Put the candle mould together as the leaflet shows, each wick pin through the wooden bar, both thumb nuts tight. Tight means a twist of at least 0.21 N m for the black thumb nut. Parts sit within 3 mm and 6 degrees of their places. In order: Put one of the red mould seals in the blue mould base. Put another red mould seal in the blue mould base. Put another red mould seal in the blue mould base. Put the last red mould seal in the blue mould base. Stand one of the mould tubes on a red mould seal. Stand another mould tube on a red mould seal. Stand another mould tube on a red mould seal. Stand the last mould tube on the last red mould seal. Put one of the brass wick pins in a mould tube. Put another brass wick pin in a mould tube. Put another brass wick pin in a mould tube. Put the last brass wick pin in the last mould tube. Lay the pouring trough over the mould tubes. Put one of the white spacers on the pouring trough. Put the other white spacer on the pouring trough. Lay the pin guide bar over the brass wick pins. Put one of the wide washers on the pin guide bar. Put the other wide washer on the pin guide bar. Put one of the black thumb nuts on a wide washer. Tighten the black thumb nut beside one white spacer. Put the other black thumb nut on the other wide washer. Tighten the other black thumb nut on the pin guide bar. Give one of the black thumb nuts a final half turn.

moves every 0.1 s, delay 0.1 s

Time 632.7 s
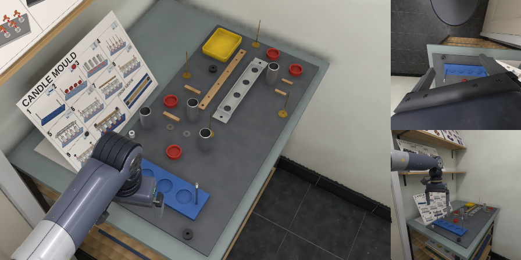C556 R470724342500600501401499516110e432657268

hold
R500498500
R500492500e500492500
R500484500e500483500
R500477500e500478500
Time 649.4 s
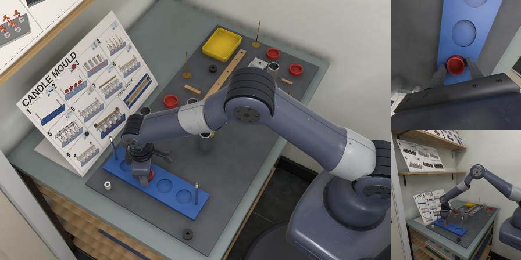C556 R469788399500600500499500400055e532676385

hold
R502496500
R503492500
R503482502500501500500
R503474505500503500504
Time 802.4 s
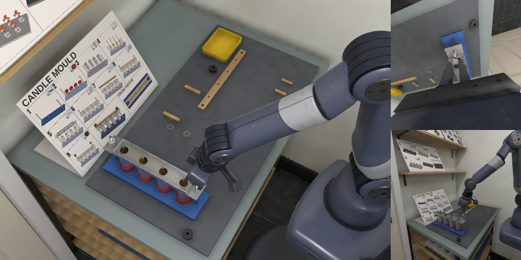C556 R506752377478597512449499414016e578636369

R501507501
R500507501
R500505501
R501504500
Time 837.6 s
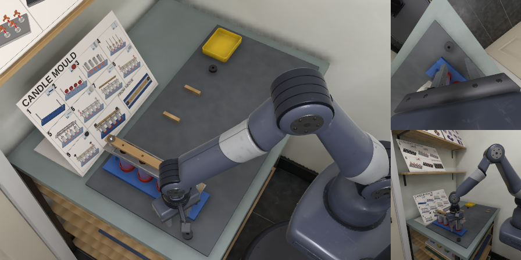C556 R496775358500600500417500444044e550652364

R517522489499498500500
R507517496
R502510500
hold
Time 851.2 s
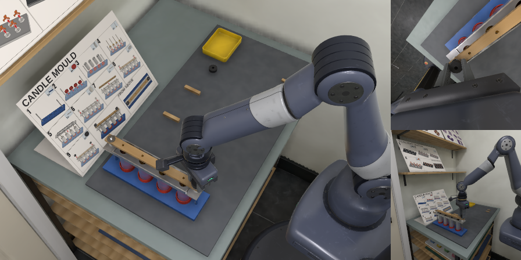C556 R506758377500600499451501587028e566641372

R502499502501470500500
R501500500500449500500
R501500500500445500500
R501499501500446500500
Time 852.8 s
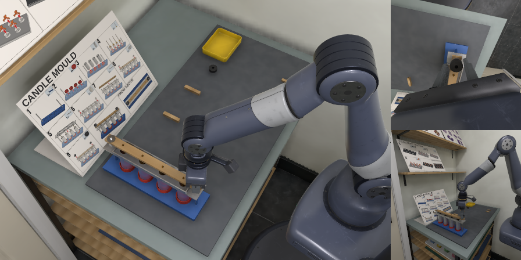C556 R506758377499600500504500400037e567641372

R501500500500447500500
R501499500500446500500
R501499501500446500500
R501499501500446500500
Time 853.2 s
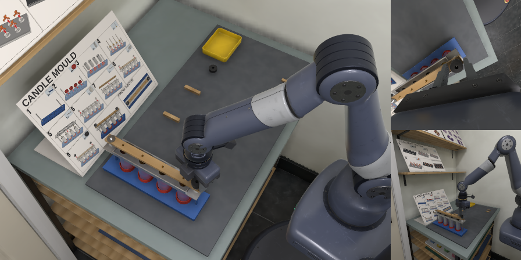C556 R506758377499600500575500434037e567641372

R501500500500446500500
R501500500500446500500
R501499500501446500500
R501499501501446500500
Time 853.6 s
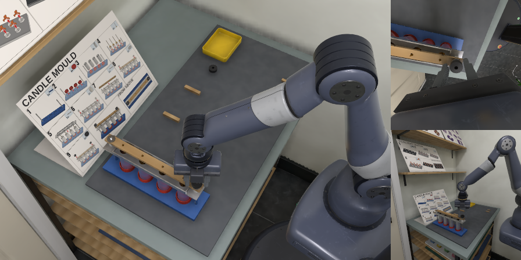C556 R506758377499600499600501507037e567641373

R501499500500446500500
R501500501500446500500
R501500501500449500500
R501499500500468500500
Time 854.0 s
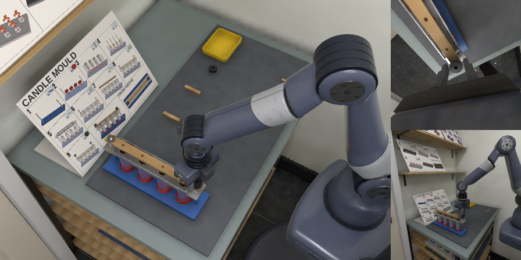C556 R506758377499600500564501577037e567641372

R501499500500489500500
hold
hold
R501499501500523500484
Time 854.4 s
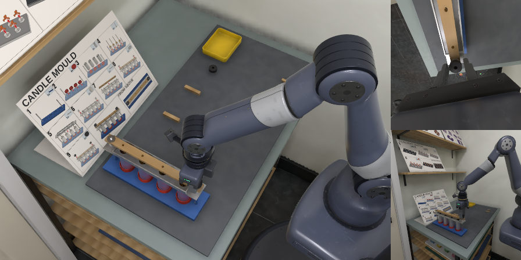C556 R506758377500600500539500592037e567641372

R501499501500545500500
R501500500500554500500
R502500501500554500500
R502500501500554500500
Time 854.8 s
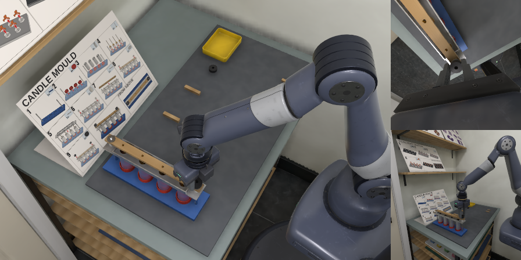C556 R506758377500600500580500560028e566641372

R501500500500554500500
R501500500500553501490
R500500500500553501500
R500500500500554501500
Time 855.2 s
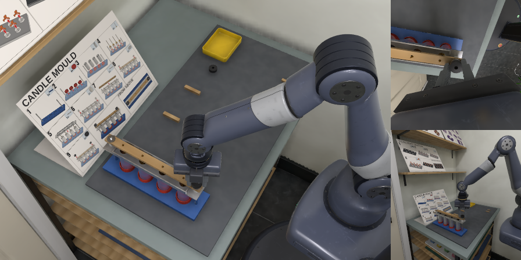C556 R507758377500600500599500484028e567641372

R500500500500554501500
R499499501500555501500
R499499501500554501500
R499499501500554501500
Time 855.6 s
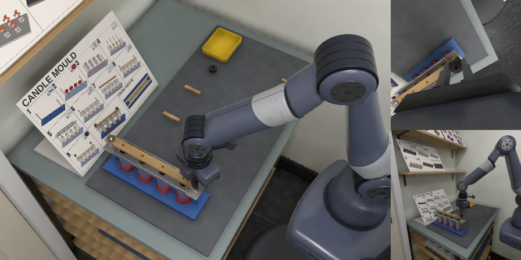C556 R507758377500600500556500417028e567641372

R499499501500553501500
R499499502501554501500
R499499502501555501500
R499499502501554501500
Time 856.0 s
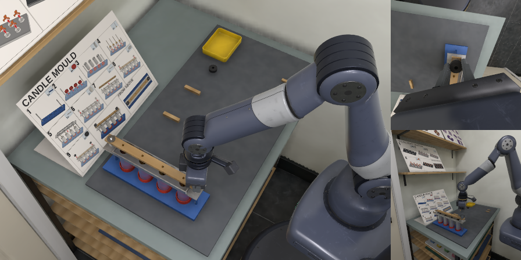C556 R507758377500600500479500402028e567641372

R499499503501554500500
R499499503501554500500
R499499503501554501500
R500499504501554501500
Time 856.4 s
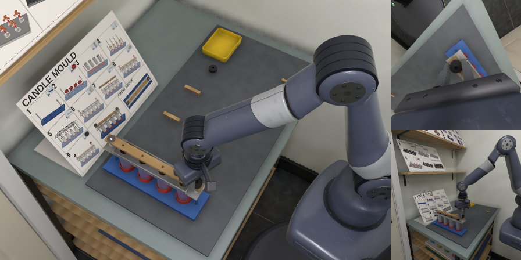C556 R507758377500600499415500447028e566641372

R500499504501554500500
R500499504501554500500
R501499504501553500500
R501499504501553500500
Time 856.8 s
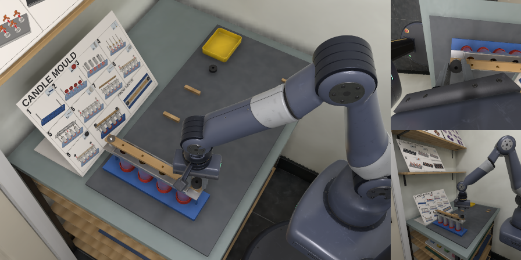C556 R506758377500600499403500525028e566641372

R501499504501554500500
R502499503501554500500
R502499503501547500510
R502499503501510500509
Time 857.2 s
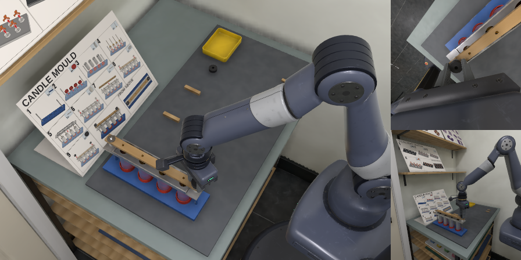C556 R506758377500600499451501587028e566641372

R501499501501469500500
R501499500500449500500
R501499500500446500500
R501499501500446500500
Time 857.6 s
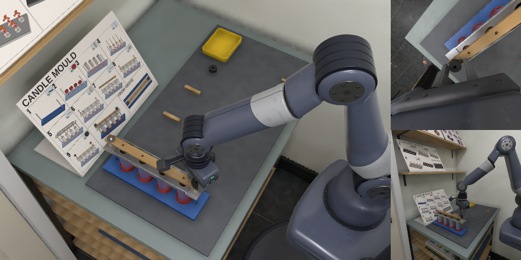C556 R506758377500600500432500573037e566641372

R501500501500446500500
R501500501500446500500
R501500500500445500500
R501499500500446500500
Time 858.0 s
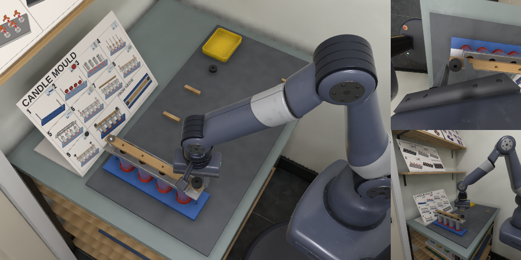C556 R506758378500600500400500501037e566641372

R501499500500446500500
R501499501500446500500
R501499501500446500500
R501499501500446500500
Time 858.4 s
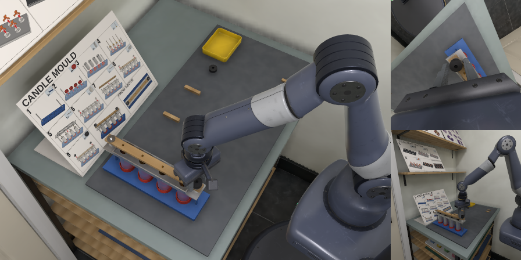C556 R506758377499600500430500428037e567641372

R501500500500446500500
R501500500500447500500
R501499500500446500500
R501499501500446500500
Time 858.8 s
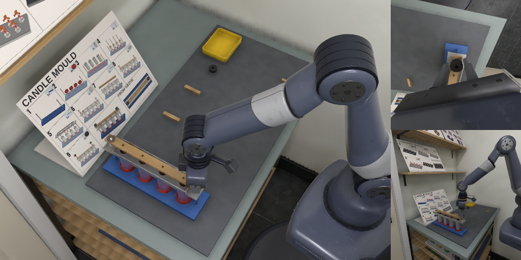C556 R506758377499600500503500400037e567641372

R501499501500446500500
R501500500501447500500
R501500500501447500500
R501499500500446500500
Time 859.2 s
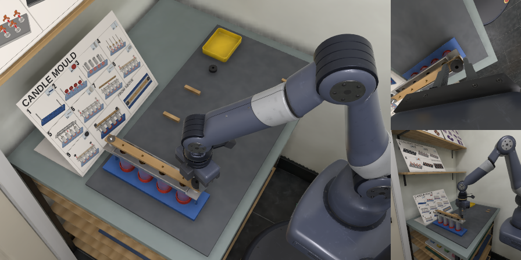C556 R506758377499600500574500433037e567641372

R501499501500446500500
R501499501500446500500
R501500500500446500500
R501500500500446500500
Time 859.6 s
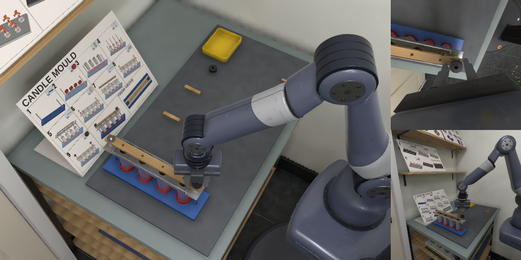C556 R506758377499600500600501508037e567641372

R501499500500446500500
R501499501500446500500
R501499501500450500500
R501500500500468500500
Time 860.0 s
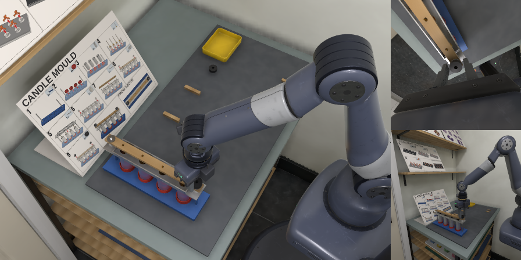C556 R506758377500600499563501577037e567641372

hold
hold
hold
R501499501500522500484
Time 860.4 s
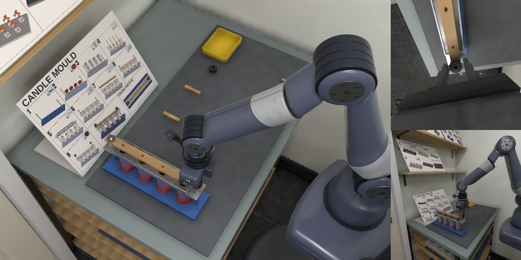C556 R506758377500600499539501592037e566641372

R501499501500545500500
R501499501500554500500
R502499501500555500500
R501499501500554500500
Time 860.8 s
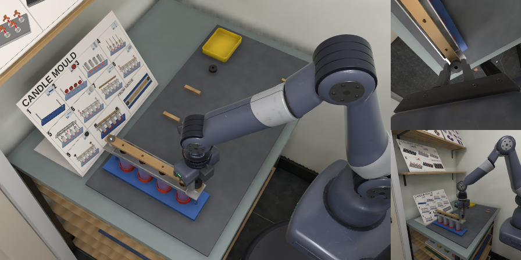C556 R506758377500600499580501560028e566641372

R501499501500553500500
R501499501500554500490
R501499500500554500500
R500499500500554500500
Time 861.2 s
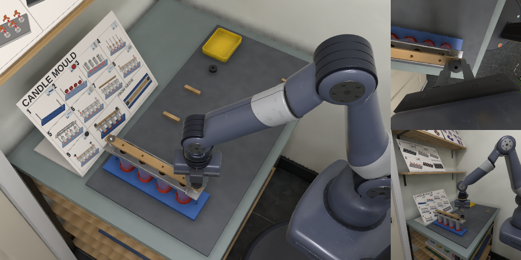C556 R507758377500600499599500484028e567641373

R500499501500554500500
R500499501500554500500
R500499501500554500500
R499499501500554500500
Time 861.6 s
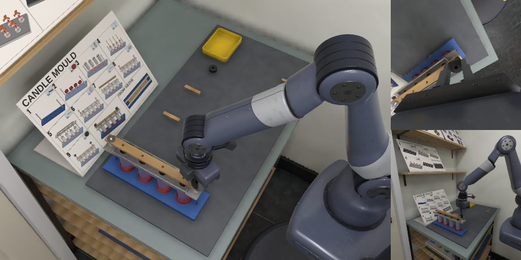C556 R507758377500600499556500417028e567641372

R499499501500554500500
R499499502500554500500
R499499502500553500500
R499499502500554500500
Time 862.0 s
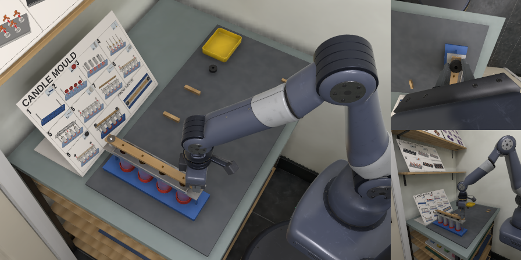C556 R507758377500600499480499402028e567641372

R499499503500554500500
R499499503501554500500
R500499503501554500500
R500499503501554500500
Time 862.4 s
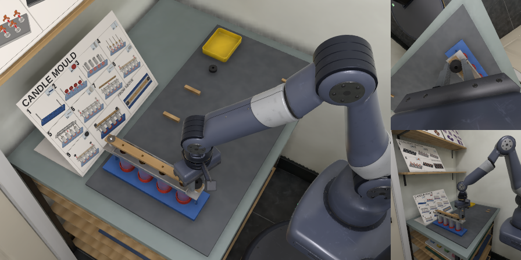C556 R507758377500600499415500447028e566641372

R500499503501555500500
R500499503501554500500
R501499503501554500500
R501498503501554500500
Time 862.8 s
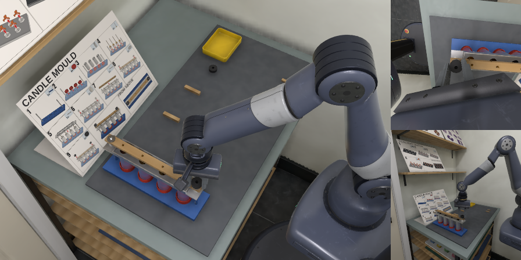C556 R506758377500600499403500525028e566641372

R501498503501554500500
R501498503501554499500
R502498503501547499510
R502498503501510500509
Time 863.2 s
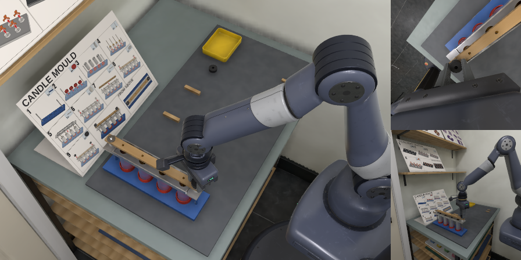C556 R506758377500600499451501587028e566641372

R502498502500470500500
R501500500500450500500
R501500500500447500500
R501500501500448500500
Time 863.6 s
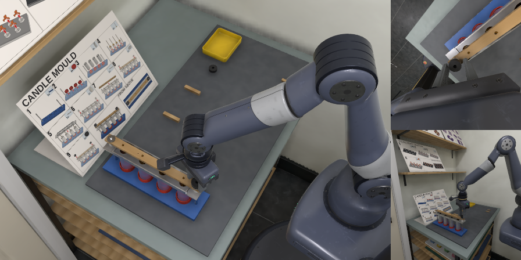C556 R506758377499600499432500573037e567641373

R501499501500447500500
R501499500500447500500
R501499500500447500500
R501500500500447500500
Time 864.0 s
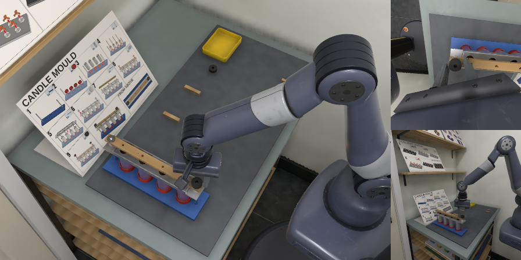C556 R506758377500600499400500504037e567641372

R501500501500447500500
R501499501500447500500
R501499501500447500500
R501499500500448500500
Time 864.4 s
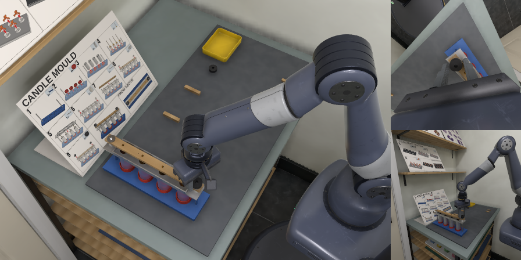C556 R506758377500600500428499431037e566641372

R501500500500447500500
R501500500500447500500
R501499500500448500500
R501499500500447500500
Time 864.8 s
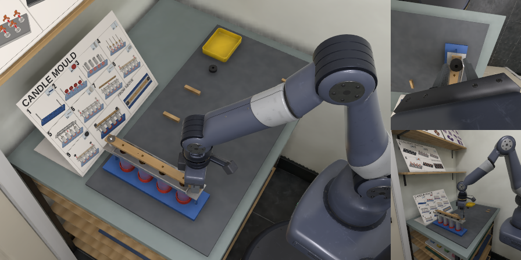C556 R506758377500600500498500400037e566641372

R501499501500446500500
R501500501500447500500
R501500501500447500500
R501499500500447500500
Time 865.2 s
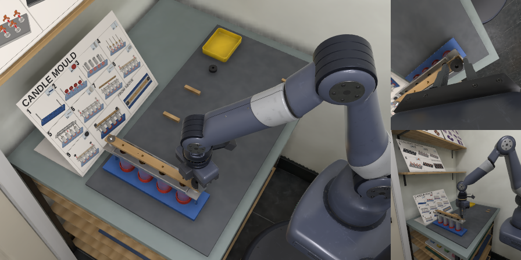C556 R506758377500600500570500429037e566641372

R501499500500447500500
R501499500500447500500
R502500501500448500500
R502500501500448500500
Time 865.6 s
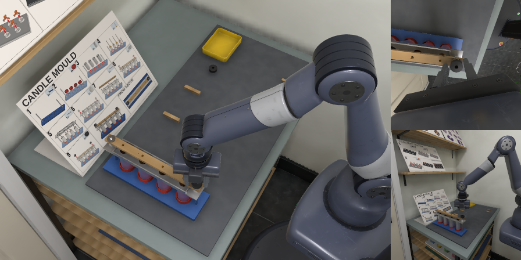C556 R506758377500600500600500500037e566641372

R501499501500447500500
R501499500500447500500
R501499500500451500500
R501499500500469500500
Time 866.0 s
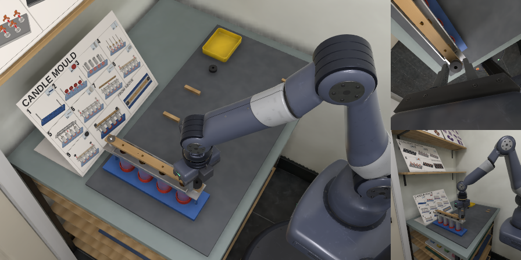C556 R506758377500600500571500571037e566641372

R501499501500489500500
R501500501
hold
hold
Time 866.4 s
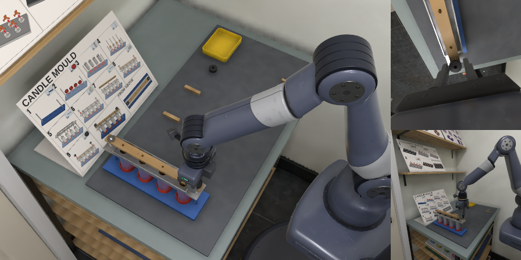C556 R506758377500600500548500588037e566641372

R501499500
R501499500500512500484
R501499500500533501500
R501500501500548501500
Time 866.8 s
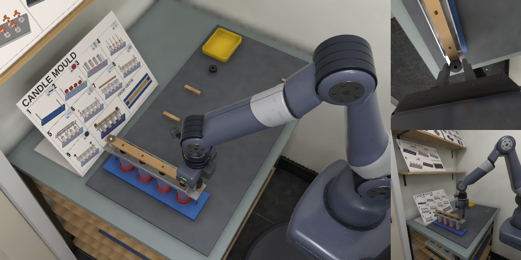C556 R506758377500600500560500580029e566641372

R501500501500552501500
R501500501500553500500
R501499501500553500500
R501499501500553501490
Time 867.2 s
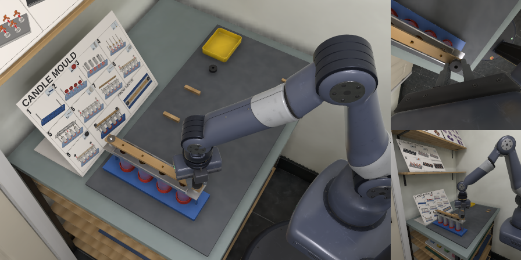C556 R506758377500600500599500515028e566641372

R501499501500553501500
R500499501501553501500
R500499501501553501500
R500499501501552501500
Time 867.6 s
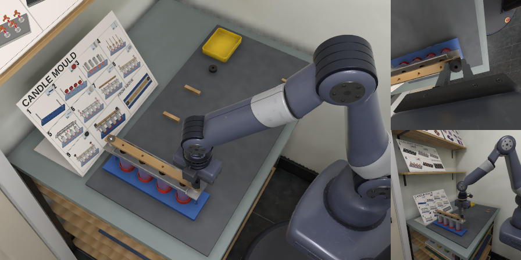C556 R507758377500600500580500440028e566641372

R500499502501553501500
R500499502501553501500
R500499502501553501500
R500499502501553501500
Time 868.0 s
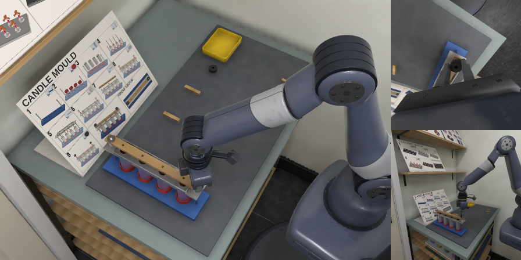C556 R507758377501600500514500401028e566641372

R500499502502554501500
R500499502502553501500
R500499503502553501500
R500499503501553500500
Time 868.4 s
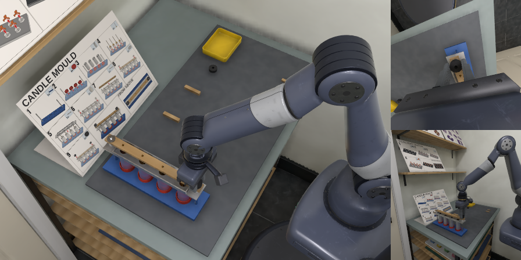C556 R507758377501600500439500421028e566641372

R500499503501553500500
R500499503502553500500
R500499503502553500500
R501499503502553500500
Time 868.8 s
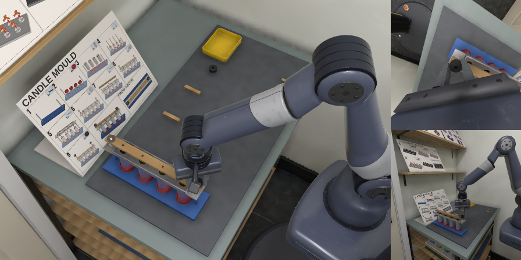C556 R506758377501600499401501487028e566641372

R501499503501554500500
R501499503501553500500
R501499503501553500500
R501499503501553500500
